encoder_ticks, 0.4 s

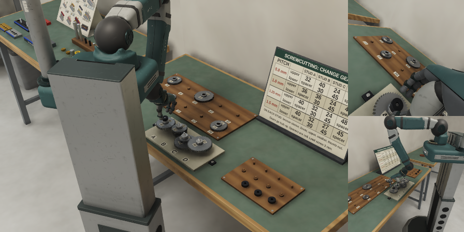R joints 1 81 129 -71 19, 383 19 87, 8 19 -98, 96 -28 3, 38, tips 15 20 124, 24 73 125, 7 73 125. Torso joints 980. Base. Camera -1077 -696 1173, 75 35 -56, 36 -93 -9
2060,2972,3520,1244,2264,38,15,20,124,24,73,125,7,73,125,980,0,0,2048

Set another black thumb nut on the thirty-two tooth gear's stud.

2127,2962,3553,1239,2069,40,15,19,124,24,75,125,7,75,125,980,0,0,2048
